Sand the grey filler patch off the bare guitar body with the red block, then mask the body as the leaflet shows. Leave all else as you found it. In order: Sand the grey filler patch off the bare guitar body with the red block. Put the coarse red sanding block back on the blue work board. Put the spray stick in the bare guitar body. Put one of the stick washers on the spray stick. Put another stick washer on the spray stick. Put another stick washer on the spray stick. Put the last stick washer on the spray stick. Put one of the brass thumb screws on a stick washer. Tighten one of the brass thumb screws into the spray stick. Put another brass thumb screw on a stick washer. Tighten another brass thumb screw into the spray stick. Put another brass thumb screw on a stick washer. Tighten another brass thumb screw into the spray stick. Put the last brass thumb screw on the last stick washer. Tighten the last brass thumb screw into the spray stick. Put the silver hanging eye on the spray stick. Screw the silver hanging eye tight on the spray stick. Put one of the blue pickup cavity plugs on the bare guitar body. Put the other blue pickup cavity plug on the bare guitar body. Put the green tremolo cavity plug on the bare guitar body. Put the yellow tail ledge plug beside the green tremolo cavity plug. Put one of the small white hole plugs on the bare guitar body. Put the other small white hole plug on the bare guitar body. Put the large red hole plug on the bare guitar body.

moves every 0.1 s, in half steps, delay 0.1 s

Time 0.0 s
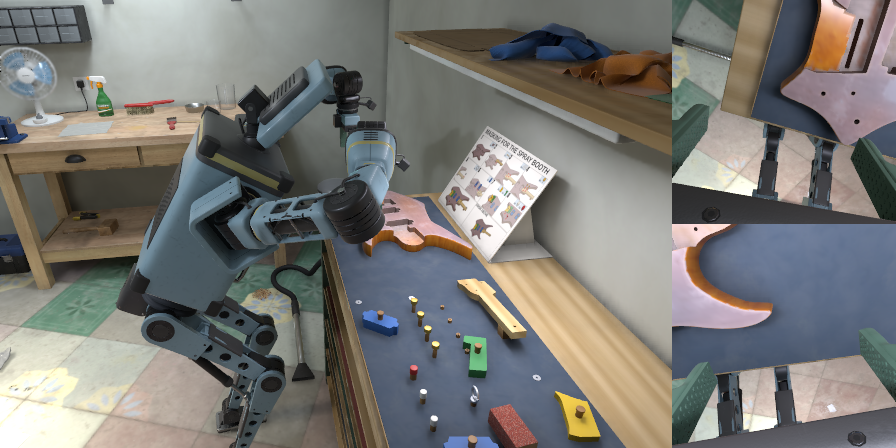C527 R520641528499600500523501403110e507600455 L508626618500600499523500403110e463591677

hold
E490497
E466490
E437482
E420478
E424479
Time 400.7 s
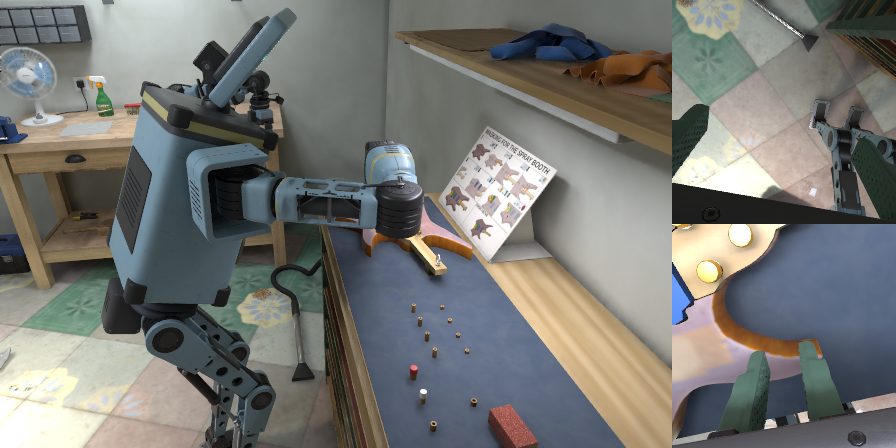C527 R527657539500600501511501401024e530603463 L431633665501600500550500413110e356594667

R521500392e461494396
R519500392e453496396
R517500392
R517500392
R515502390500498500500
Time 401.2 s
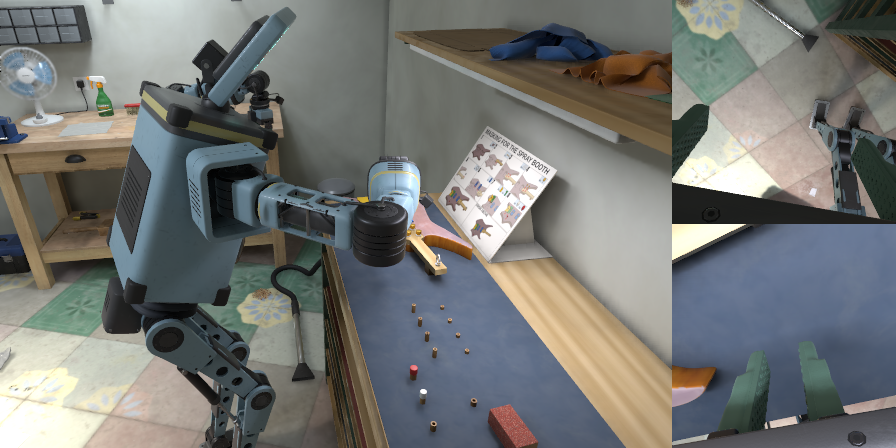C527 R532656510500600500512500401024e518601435 L431633665501600500550500413110e356594667

R513502390
R511500390
R511500390498500500500
R511500390
R509500390498498500500
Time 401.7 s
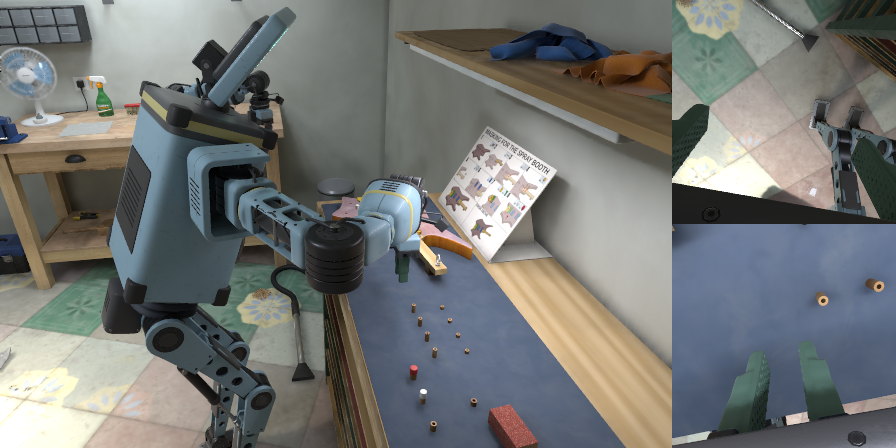C527 R535657480500600501513501401024e498600413 L431633665501600500550500413110e356594667

R507500390e424496455
R505500390e428504463
R503500390
R501500390
R499502390
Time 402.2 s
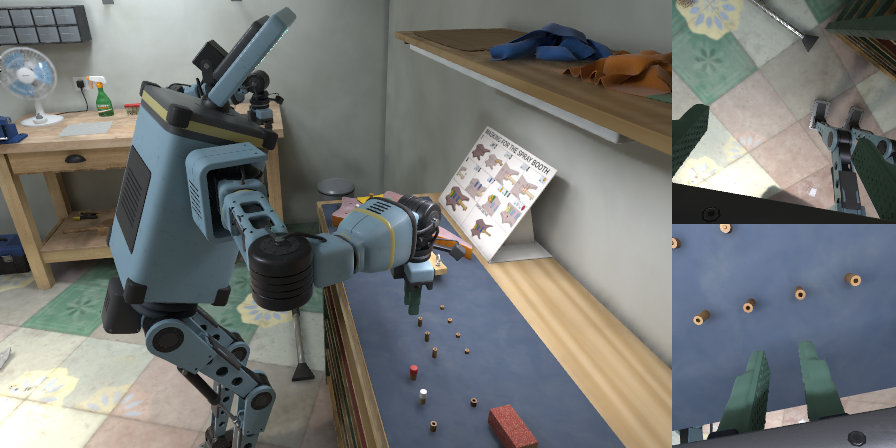C527 R536657448500600500513500401024e478599402 L431633665501600500550500413110e356594667

R499500390500498500500
R499500390
R497504390e460502492
R497508396e468506494
R497518412e476504496
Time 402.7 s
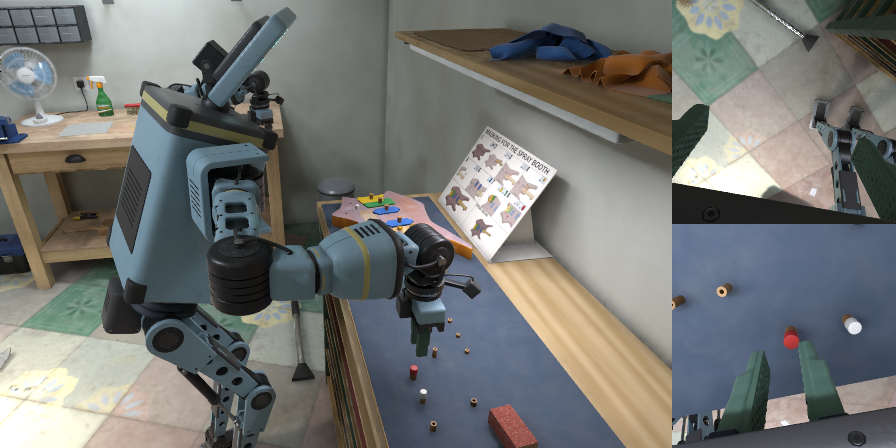C527 R536657418500600501514501401024e463598398 L431633665501600500550500413110e356594667

R499526434e488502498
R498528462
R500524484498498500500
R500514496
hold
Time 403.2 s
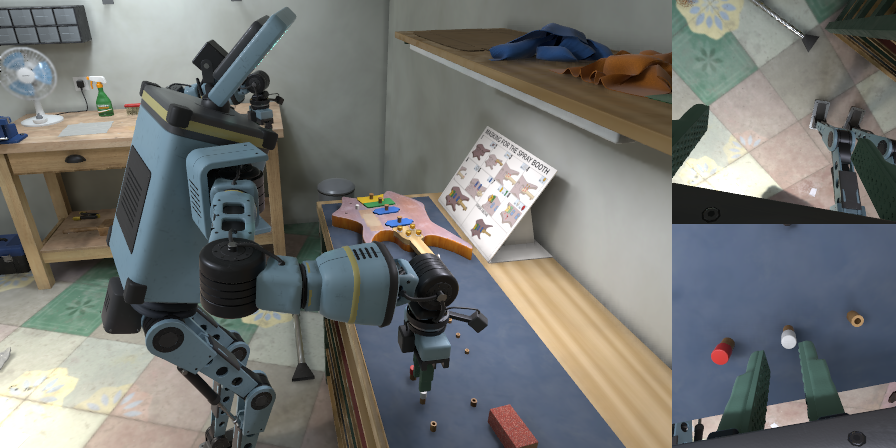C527 R535663406500600500515500401024e460598397 L431633665501600500550500413110e356594667

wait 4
R502500502
hold
hold
hold
R502508494
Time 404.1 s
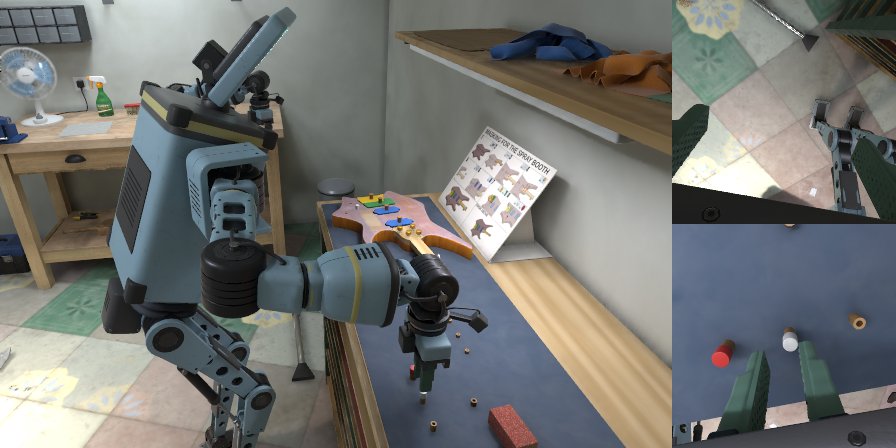C527 R535664406500600500515500401024e460598397 L431633665501600500550500413110e356594667

R504516490
R504524494
R502528498
R500522500500502500500
R500514500
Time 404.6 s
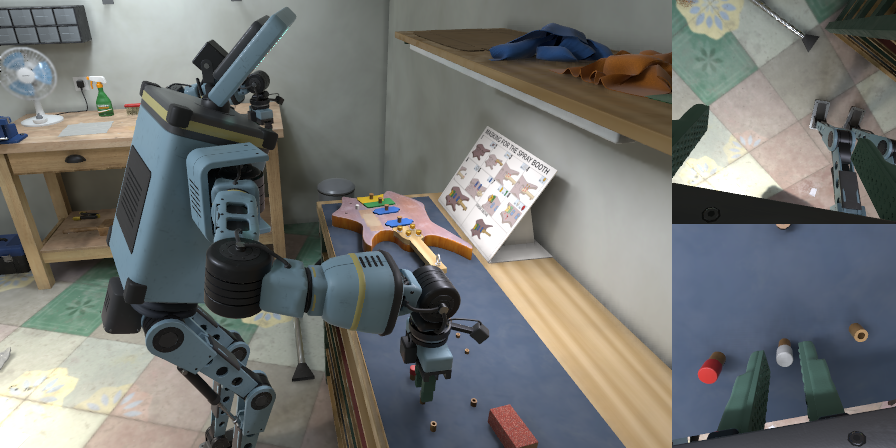C527 R536668405500600500515500401024e462599398 L431633665501600500550500413110e356594667

hold
R500502500
hold
hold
R500500500500500500476
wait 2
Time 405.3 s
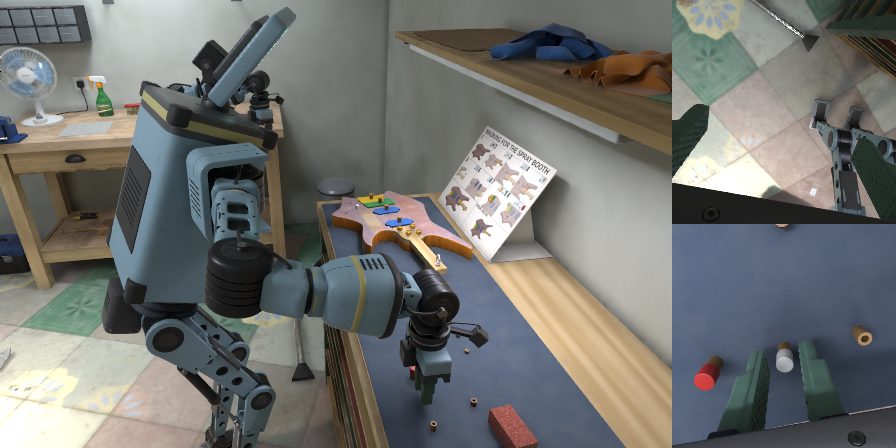C527 R536670405500600500514500401019e462599398 L431633665501600500550500413110e356594667

hold
hold
hold
R500476500
R500450504
R500434524e496500500
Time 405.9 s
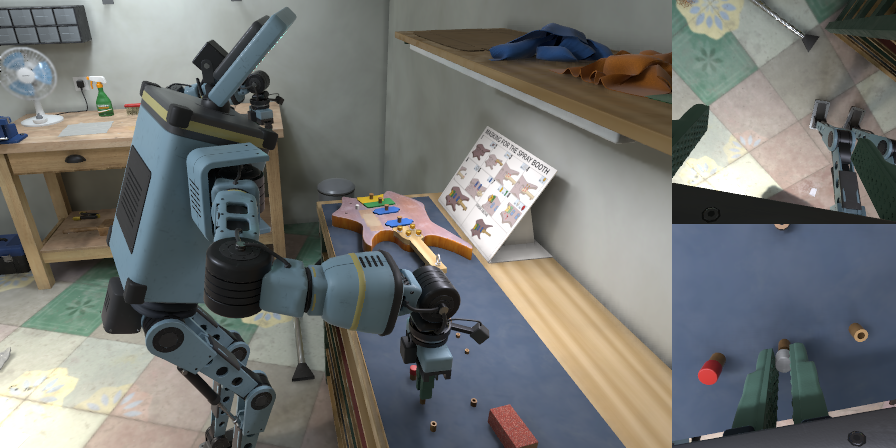C527 R536668405500600500514500401011e462598398 L431633665501600500550500413110e356594667

R500430550
R501448580
R501476602
R501494612
R501500614e546506510
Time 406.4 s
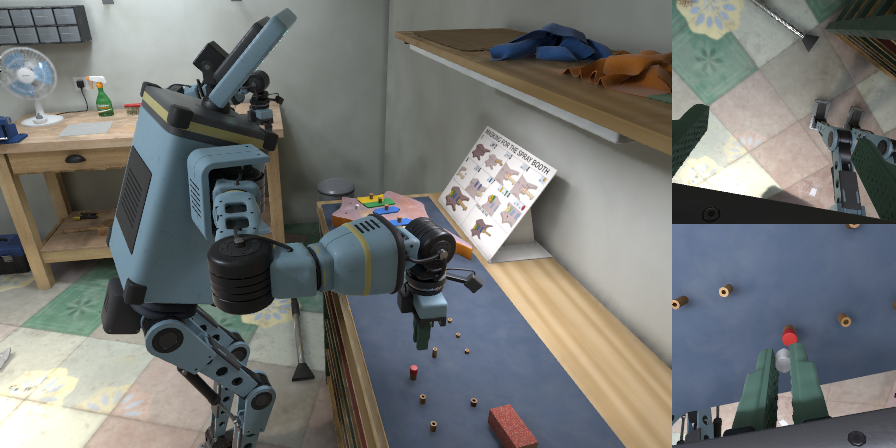C527 R536654424500600499514499401011e464597398 L431633665501600500550500413110e356595667

R499500612502502500500e550510512
R499500612e556508516
R497502612
R495502612
R493498612
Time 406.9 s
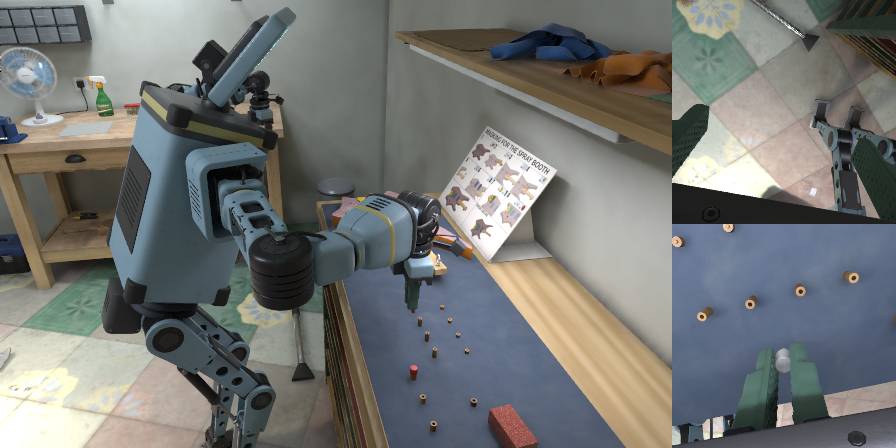C527 R536654454500600500513500401011e478599402 L431633665501600500550500413110e356594667

R491498612
R491500612500502500500
R491500614
R487500614
R485500612
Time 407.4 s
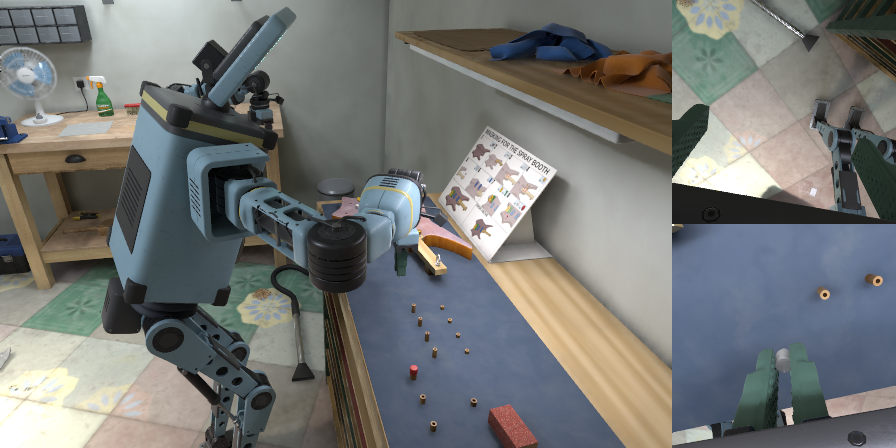C527 R534654485500600499513499401011e499600414 L431633665501600500550500413110e356594667

R485500610e573502577
R485500610502502500500
R483498612
R481500612
R481500612
